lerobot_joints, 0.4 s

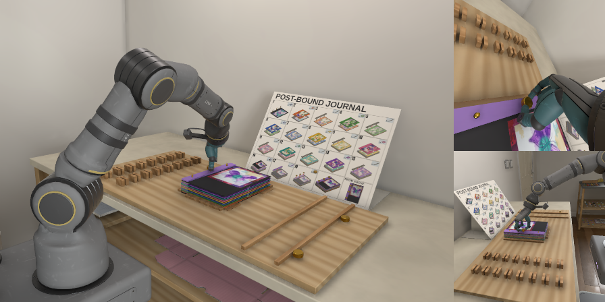R joints 50 29 59 102 -3 34 -39, 527 62 891, -1 -1 -100, 76 65 -2, 8, tips 15 24 91, 15 52 92, 5 38 53. Torso joints 440. Base. Camera -265 -634 1254, 75 60 -28, 64 -77 5
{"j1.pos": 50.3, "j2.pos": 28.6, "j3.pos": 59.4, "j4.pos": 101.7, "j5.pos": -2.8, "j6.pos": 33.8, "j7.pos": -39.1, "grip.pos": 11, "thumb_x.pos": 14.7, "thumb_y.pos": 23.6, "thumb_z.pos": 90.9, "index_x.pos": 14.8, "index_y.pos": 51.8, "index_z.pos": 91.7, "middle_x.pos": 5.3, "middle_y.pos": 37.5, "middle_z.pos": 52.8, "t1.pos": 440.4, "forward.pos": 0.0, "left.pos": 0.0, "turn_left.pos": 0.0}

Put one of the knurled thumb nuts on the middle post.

{"j1.pos": 15.6, "j2.pos": 11.8, "j3.pos": 25.9, "j4.pos": 110.8, "j5.pos": -27.7, "j6.pos": 24.8, "j7.pos": 31.9, "grip.pos": 0, "thumb_x.pos": 16.2, "thumb_y.pos": 34.8, "thumb_z.pos": 86.0, "index_x.pos": 17.4, "index_y.pos": 40.2, "index_z.pos": 85.5, "middle_x.pos": 5.3, "middle_y.pos": 37.5, "middle_z.pos": 52.7, "t1.pos": 440.0, "forward.pos": 0.0, "left.pos": 0.2, "turn_left.pos": 0.0}
